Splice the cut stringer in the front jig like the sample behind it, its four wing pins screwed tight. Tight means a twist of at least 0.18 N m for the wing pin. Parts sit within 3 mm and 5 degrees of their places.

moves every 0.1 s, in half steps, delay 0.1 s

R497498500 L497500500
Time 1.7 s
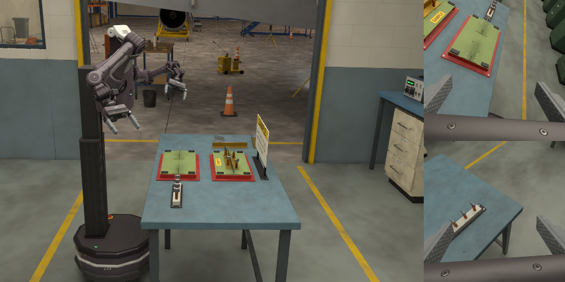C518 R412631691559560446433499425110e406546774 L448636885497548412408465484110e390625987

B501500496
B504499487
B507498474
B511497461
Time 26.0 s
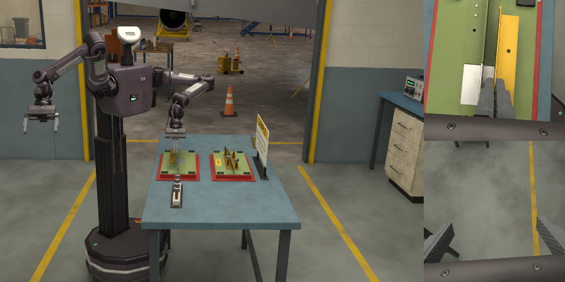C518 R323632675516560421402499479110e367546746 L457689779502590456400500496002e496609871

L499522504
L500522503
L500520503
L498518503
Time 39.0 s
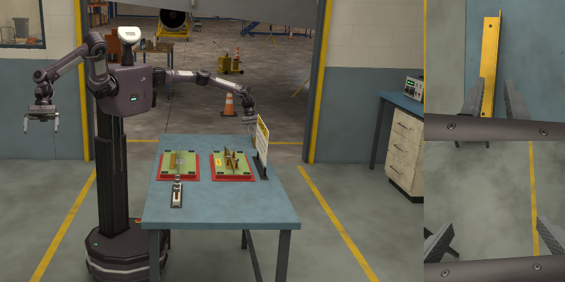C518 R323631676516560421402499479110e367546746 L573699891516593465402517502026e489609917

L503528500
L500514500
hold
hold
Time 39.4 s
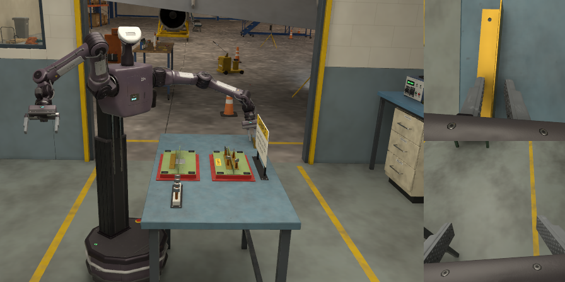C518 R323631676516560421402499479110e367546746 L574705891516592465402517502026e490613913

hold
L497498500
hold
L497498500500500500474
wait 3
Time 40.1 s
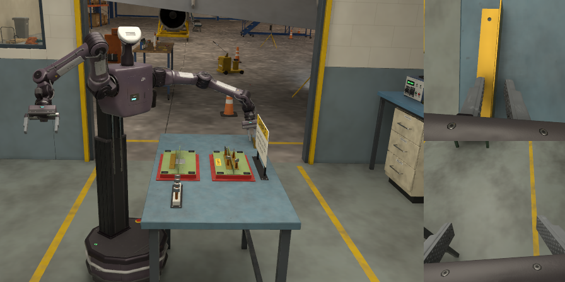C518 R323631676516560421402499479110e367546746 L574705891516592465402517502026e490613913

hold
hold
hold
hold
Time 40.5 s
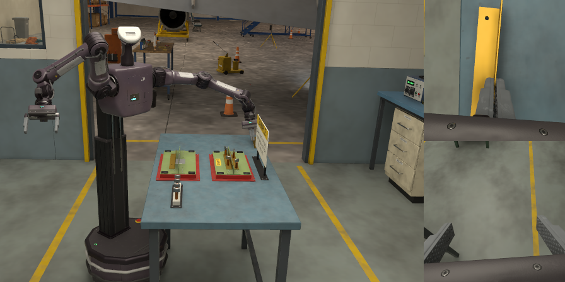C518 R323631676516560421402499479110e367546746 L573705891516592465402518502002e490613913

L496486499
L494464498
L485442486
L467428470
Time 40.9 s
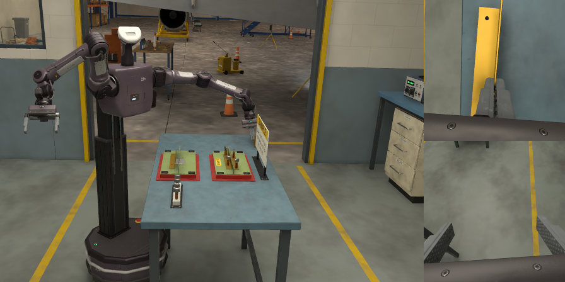C518 R323631676516560421402498479110e367546746 L573701891516592465402518502002e489611915

L451428456500500503500
L440434443499498504500
L435444436499498504500
L433454432499500504500
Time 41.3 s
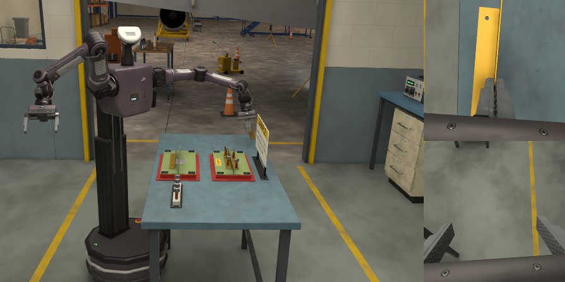C518 R323631676516560421402499479110e367546746 L564687882515593466401516501002e483605926

L432460431499500504500
L430466430
L428472429499500504500
L427476428499500504500
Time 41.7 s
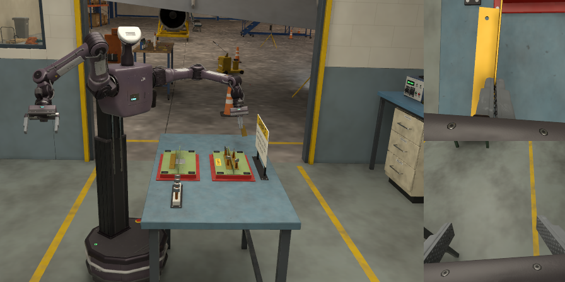C518 R323631676516560421402499479110e367546746 L549678866513593466401514500002e479604931

L427480428
L425484426499498504500e507488488
L425488426e514488481
L428490426499500504500
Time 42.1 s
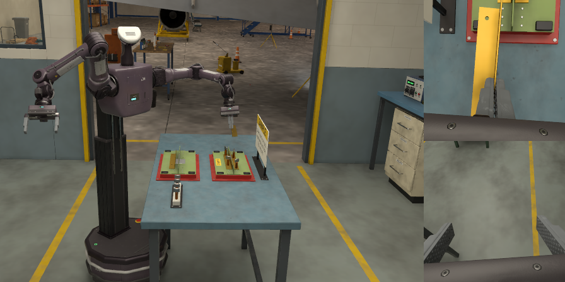C518 R323631676516560421402499479110e367546746 L533674850511593466401511499002e479603931

L427494428
L425494426500500503500
L425498426500498503500
L427502428498498503500
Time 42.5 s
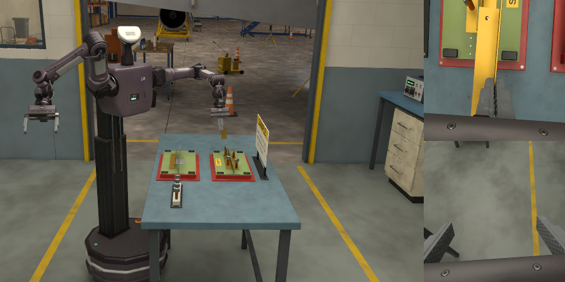C518 R323631676516560421402499479110e367546746 L517672833508594466400509499002e484602925

L427504428498500503500e528494446
L427506428499500504500e531492436
L428510429e530498430
L428514429500498503500e528498423
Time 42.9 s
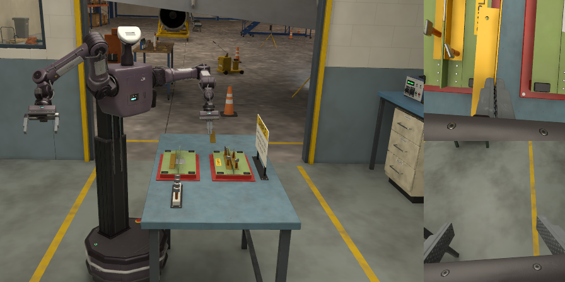C518 R323631676516560421402499479110e367546746 L501673816506594466400506498002e490601913

L428516429499498504500
L428516429
L429522432498500503500
L430528433
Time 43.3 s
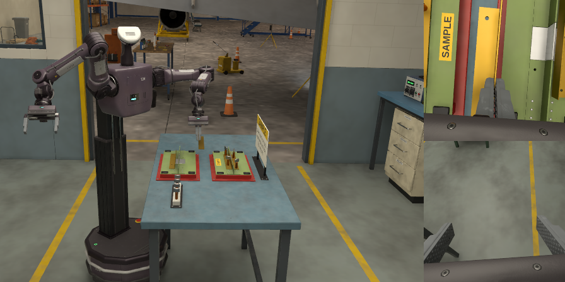C518 R323632675516560421402499479110e367546746 L483678797504594466400503497002e496602890

L435532436500498503500
L440534443500498503500
L454530455
L470522473499500502500
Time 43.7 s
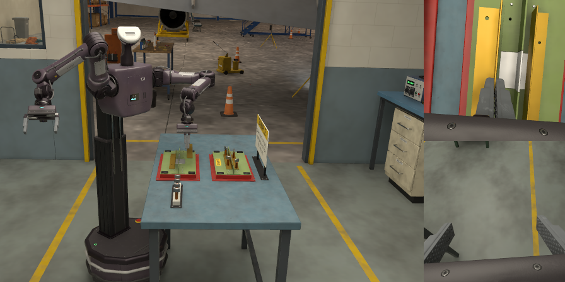C518 R323632675516560421402499479110e367546746 L471685784503594466400501496002e497605875

L484514488
L494508498
L500504503
hold
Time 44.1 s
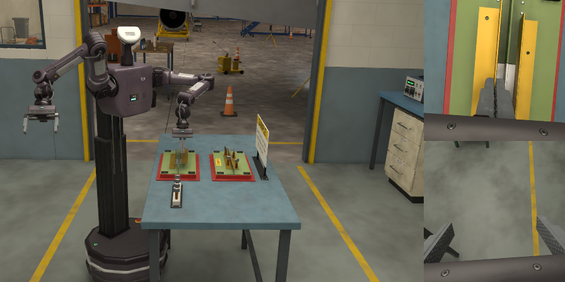C518 R323632675516560421402499479110e367546746 L467689780502594466400500496002e496608869

hold
hold
hold
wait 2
L501498506
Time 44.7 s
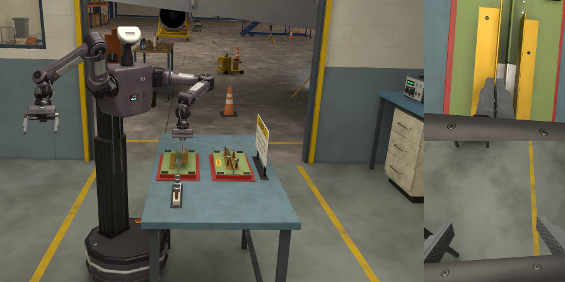C518 R323632675516560421402499479110e367546746 L467689780502594466400500496002e496608869

hold
hold
hold
L500504503
L502512501499500502500
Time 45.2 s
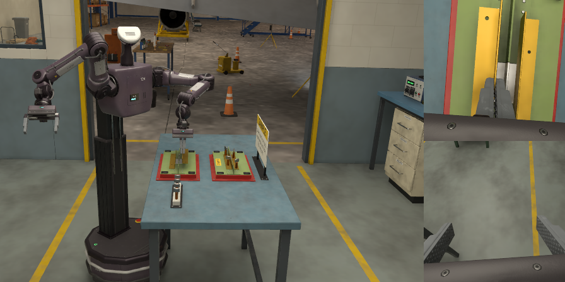C518 R323632675516560421402499479110e367546746 L467689780502594466400500496002e496608870

L502518501
L500522503
L499520504e500504497
L500514503498500499500
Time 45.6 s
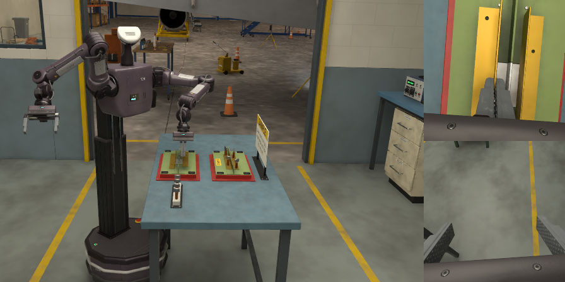C518 R323632675516560421402499479110e367546746 L467695780501594466400499496002e496610870

L500508503
L498506503
L499502502
hold
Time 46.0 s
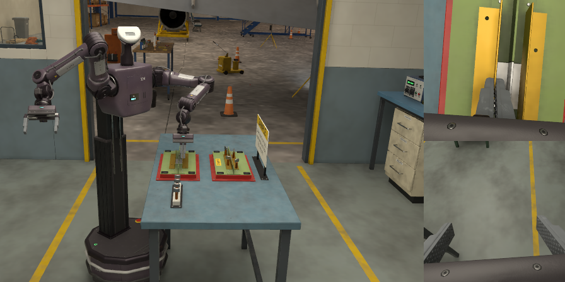C518 R323632675516560421402499479110e367546746 L467696780502594465400500496002e496611870

L500500503
hold
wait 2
L498498503500500500511
hold
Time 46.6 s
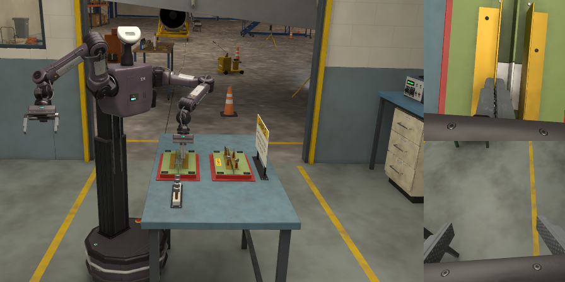C518 R323632675516560421402499479110e367546746 L467697780501594465400500496002e495611870

hold
hold
hold
hold
L500492503
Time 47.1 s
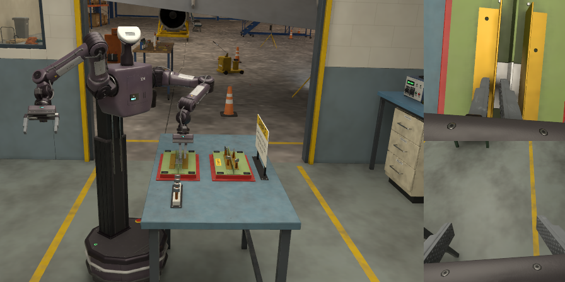C518 R323632675516560421402499479110e367546746 L467696780501594465400500496013e495611870

L500482503
L500472503
L500466503
L490472503
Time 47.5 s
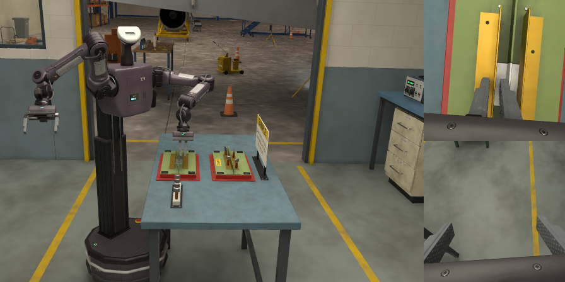C518 R323632675516560421402499479110e367546746 L467692780502594465400500496013e496609870

L470484500
L467494500
hold
hold
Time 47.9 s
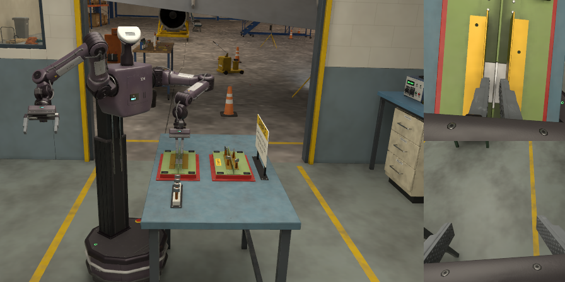C518 R323632675516560421402499479110e367546746 L462689780502594465400500496013e495608868

hold
hold
hold
L498498503500500500540
L498498503500500500540
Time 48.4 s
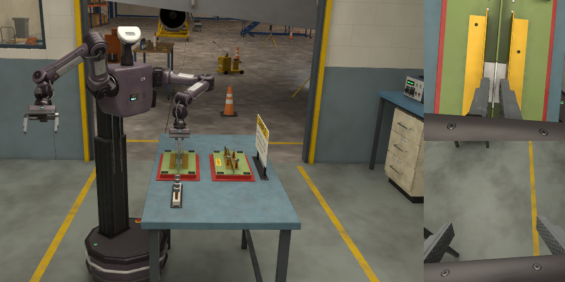C518 R323632675516560421402499479110e367546746 L463689780501594465400500496013e495608868

L499498502500500500540
L500500503500500500540
L500500503500500500531
hold
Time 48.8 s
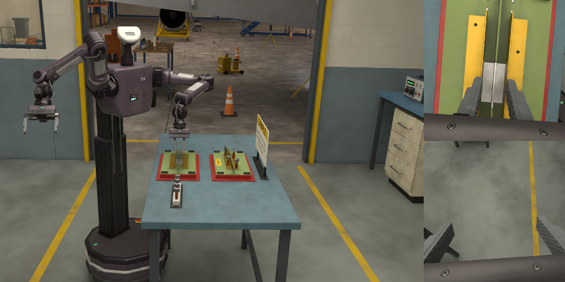C518 R323632675516560421402499479110e367546746 L462689780501594466400500496038e495608868

hold
hold
L500508503
L499526502
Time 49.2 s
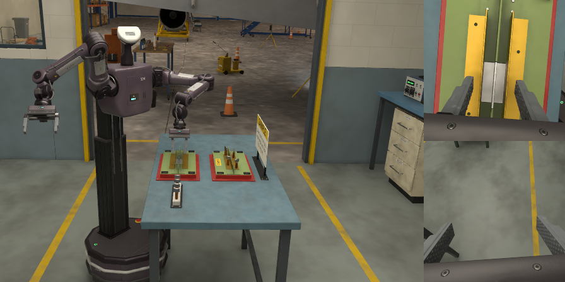C518 R323632675516560421402499479110e367546746 L463689780501594466400500496055e495608868

L498536503
L498534503
L499524502
hold
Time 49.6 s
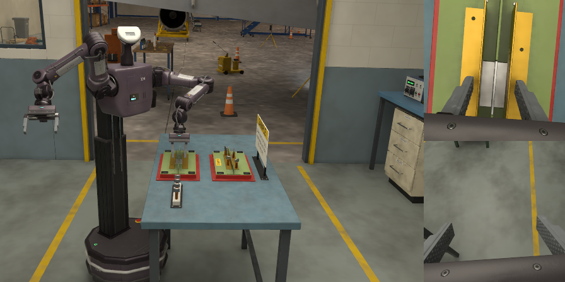C518 R323632675516560421402499479110e367546746 L462696780501594466400500496055e495612867

hold
hold
L500498503
L500498503498500499460
L500498503498500499460
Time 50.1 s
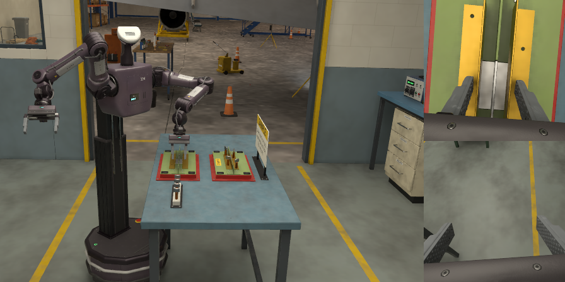C518 R323632675516560421402499479110e367546746 L462698780501594466400500496055e495613867

L500498503500500500460
hold
L499498502499500502461
hold
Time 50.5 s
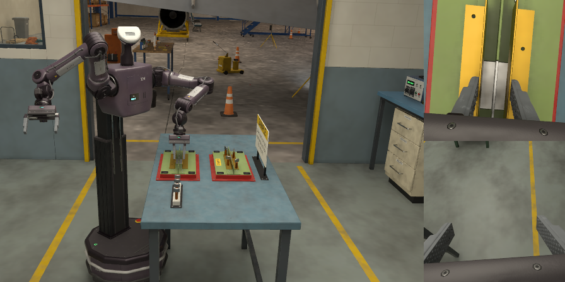C518 R323632675516560421402499479110e367546746 L462697780502594466400500496032e495612867

L499500504500500500500
hold
hold
hold
L500500503500500500514
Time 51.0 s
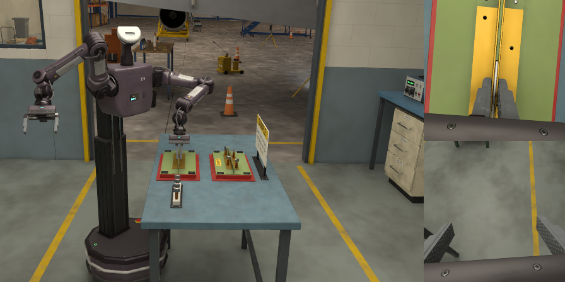C518 R323632675516560421402499479110e367546746 L462697780501594465400500496008e495613868

hold
hold
hold
L499498502
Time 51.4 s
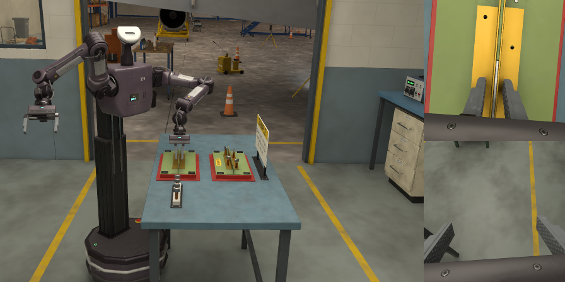C518 R323632675516560421402499479110e367546746 L463698780501594465400500496022e495613868

hold
L498488503
L498472503
L500464503
L502468504
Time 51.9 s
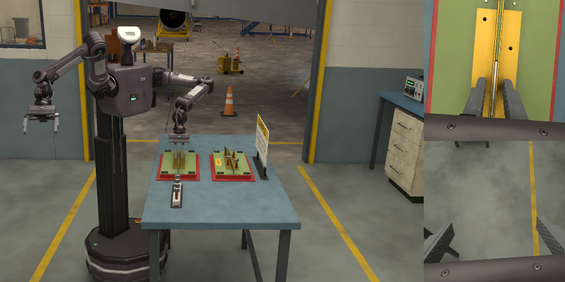C518 R323632675516560421402499479110e367546746 L462695780501594465400500496022e495611868

L500476503
hold
hold
hold
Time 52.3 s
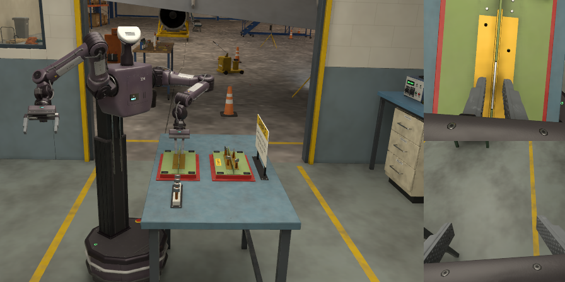C518 R323632675516560421402499479110e367546746 L462690780501594465400500496022e495609868

hold
hold
R499490504e503494500 L499492502e499488494
R499478504e503480500 L499478502e499474494
R499464504e503468500 L500464503e500464497
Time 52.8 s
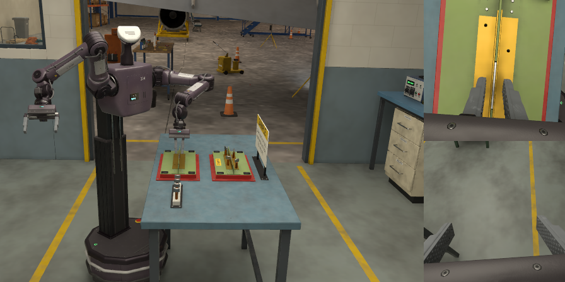C518 R323630675516560421402499479110e367545746 L462689780501594465400500496022e495608868

R499454504e504462501 L499454504e500460500
R500448503e508458503 L499448504e500456500
R500450503e506458502 L500450503e500456497
R499456502e503460500 L500458503e500460497
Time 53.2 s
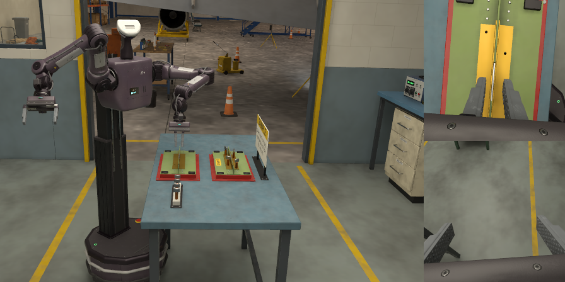C518 R323620675516560421402499478110e368537747 L462678780501594465400500496022e495599868

R499460502e501462498 L499462502e500462497
R499460504e502462497 L499462502e500462497
R499458504e504460498 L500458503e500460497
R499456504e503460500 L499458504e500460497
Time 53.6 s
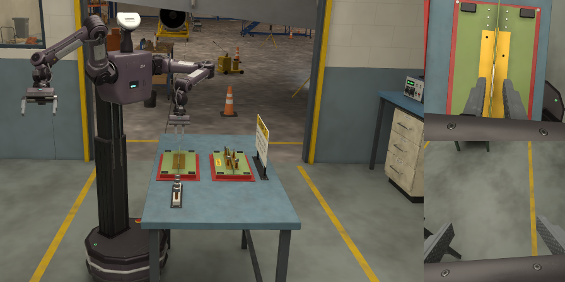C518 R323611675516560421402499479110e368527747 L462669780501594465400500496022e495590868

R499456504e503460500 L499458504e500460497
R499458504e503460500 L500458503e500460497
R499462504e501462498 L500462503e500462497
R500472503e498466493 L500472503e500468497
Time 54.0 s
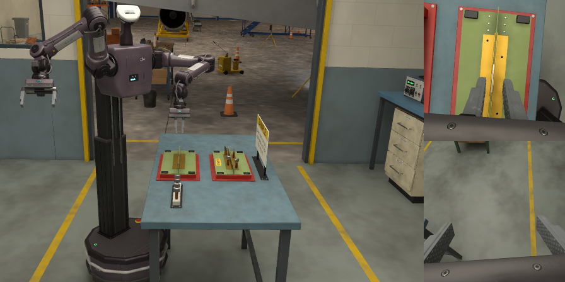C518 R323601675516560421402499479110e368516747 L462659780501594465400500496022e495578868

R499484502e498480493 L498486503e500482497
hold
R499498504 L500498503
hold
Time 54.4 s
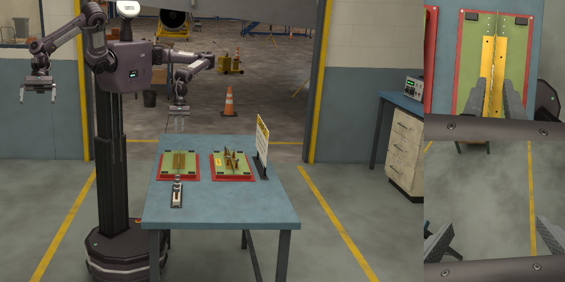C518 R323599675517560421402499479110e367513746 L462658780501594465400500496022e495576868

hold
hold
B500498501
B501495503
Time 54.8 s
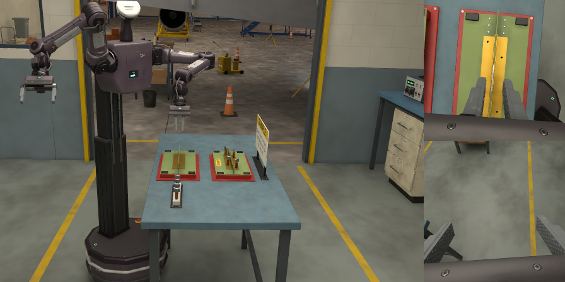C518 R323599675516560421402499479110e367513746 L462658780501594465400500496022e495576868

B501490505
B502485507
B503481509
B504477512
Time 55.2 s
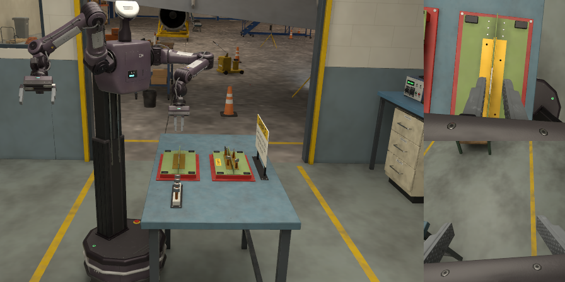C518 R324599670518560422403499477110e367513742 L461658777502594465400500494022e493576866

B504472514
B504468516
B505465518
B506461519
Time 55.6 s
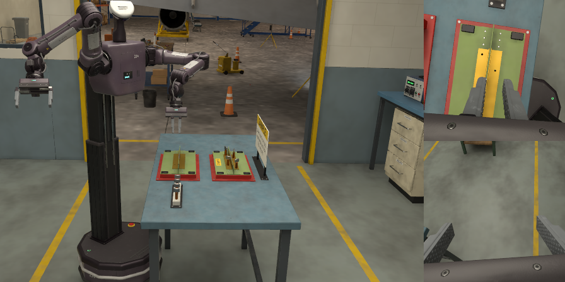C518 R326599656521560423404499472110e365513731 L459658769503594465401500489022e487576860

B506458521
B507455523
B508452525
B508449525
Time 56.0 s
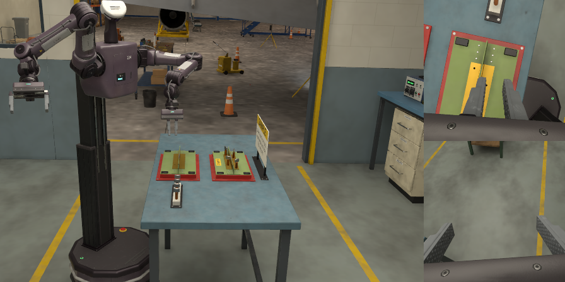C518 R330599636527560424406499466110e365513714 L455658758506594466402500483022e477576850

B508447526
B509445528
B509444529
B509442529
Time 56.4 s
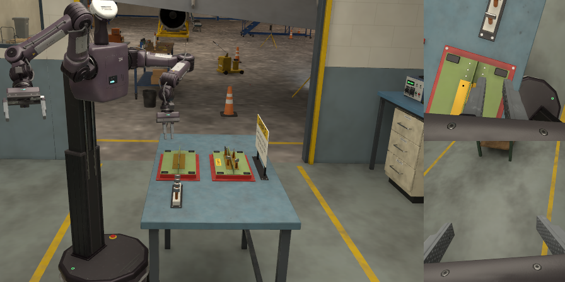C518 R338599610533560427409499458110e366513692 L452658742509594466403500474022e466576837

B509442529
B510441530
B510441530
B509441530
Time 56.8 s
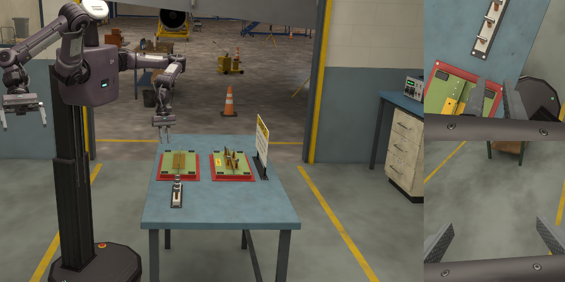C518 R349599584540560430414499450110e369513668 L449658726512594467406500466022e455576822

B509442529
B509443529
B509444528
B508445528
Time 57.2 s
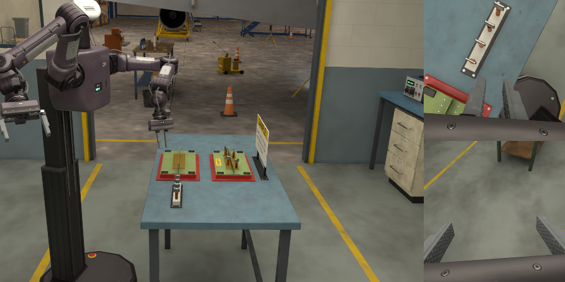C518 R363599556547560435419499441110e375513639 L449658708515594469410500456022e444576802

B508447527
B508450525
B508453524
B507456523
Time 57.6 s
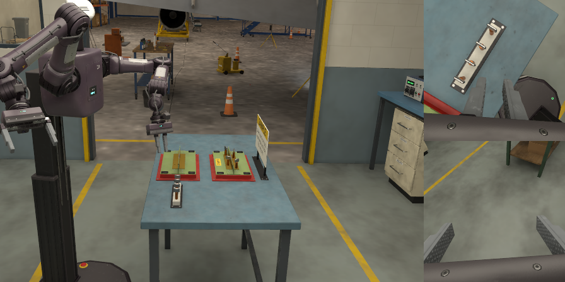C518 R375599537551560438423499436110e380513623 L450658695517594470413500450022e438576790

B506458521
B506461519
B505465517
B504470515
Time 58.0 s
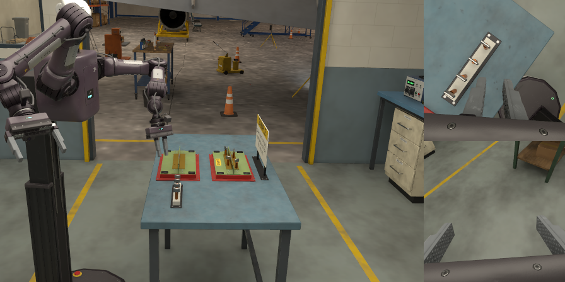C518 R387599522555560442428499431110e387513607 L451658684519594471417500444022e434576778

B504474514
B504478512
B503482509
B502486507
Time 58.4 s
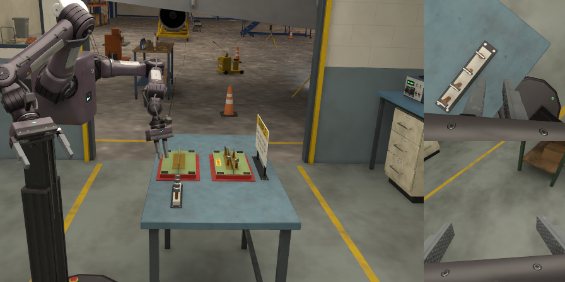C518 R394599512557560444431499428110e391513597 L452658677520594472419500441022e431576769

B501491505
B500495502
hold
hold
